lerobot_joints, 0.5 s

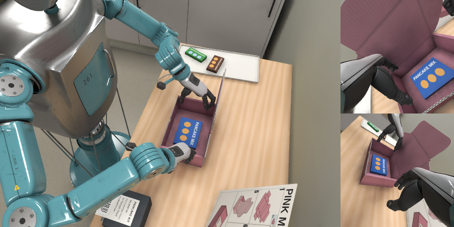R joints 58 52 -51 109 75 -65 -10, 491 -185 120, 1 1 -100, 56 83 2, 45, tips 15 17 124, 21 76 125, 4 77 125. L joints 53 20 -56 116 18 -103 60, 487 73 111, 2 1 -100, -100 0 -2, 90, tips 15 7 124, 21 -96 127, 4 -100 125. Torso joints 302. Base. Camera 568 -504 848, -17 56 -81, 96 29 0
{"right_j1.pos": 57.7, "right_j2.pos": 51.8, "right_j3.pos": -51.4, "right_j4.pos": 108.9, "right_j5.pos": 75.4, "right_j6.pos": -64.6, "right_j7.pos": -10.0, "right_grip.pos": 47, "right_thumb_x.pos": 14.8, "right_thumb_y.pos": 16.6, "right_thumb_z.pos": 124.2, "right_index_x.pos": 20.8, "right_index_y.pos": 76.4, "right_index_z.pos": 125.4, "right_middle_x.pos": 3.7, "right_middle_y.pos": 77.3, "right_middle_z.pos": 124.9, "left_j1.pos": 53.0, "left_j2.pos": 20.3, "left_j3.pos": -55.8, "left_j4.pos": 115.8, "left_j5.pos": 17.7, "left_j6.pos": -102.8, "left_j7.pos": 60.1, "left_grip.pos": 93, "left_thumb_x.pos": 15.2, "left_thumb_y.pos": 6.6, "left_thumb_z.pos": 123.9, "left_index_x.pos": 20.6, "left_index_y.pos": -95.7, "left_index_z.pos": 127.1, "left_middle_x.pos": 4.0, "left_middle_y.pos": -100.1, "left_middle_z.pos": 125.2, "t1.pos": 302.4, "forward.pos": 0.0, "left.pos": 0.0, "turn_left.pos": 0.0}

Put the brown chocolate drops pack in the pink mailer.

{"right_j1.pos": 57.7, "right_j2.pos": 51.8, "right_j3.pos": -51.4, "right_j4.pos": 108.8, "right_j5.pos": 75.4, "right_j6.pos": -64.7, "right_j7.pos": -10.0, "right_grip.pos": 47, "right_thumb_x.pos": 15.1, "right_thumb_y.pos": 16.4, "right_thumb_z.pos": 124.1, "right_index_x.pos": 20.9, "right_index_y.pos": 76.4, "right_index_z.pos": 125.4, "right_middle_x.pos": 3.7, "right_middle_y.pos": 77.6, "right_middle_z.pos": 124.8, "left_j1.pos": 45.7, "left_j2.pos": 41.3, "left_j3.pos": -43.9, "left_j4.pos": 123.3, "left_j5.pos": 28.9, "left_j6.pos": -91.3, "left_j7.pos": 50.9, "left_grip.pos": 93, "left_thumb_x.pos": 15.3, "left_thumb_y.pos": 6.5, "left_thumb_z.pos": 123.9, "left_index_x.pos": 21.1, "left_index_y.pos": -100.4, "left_index_z.pos": 125.1, "left_middle_x.pos": 4.0, "left_middle_y.pos": -99.9, "left_middle_z.pos": 125.2, "t1.pos": 302.4, "forward.pos": 0.0, "left.pos": 0.0, "turn_left.pos": 0.0}
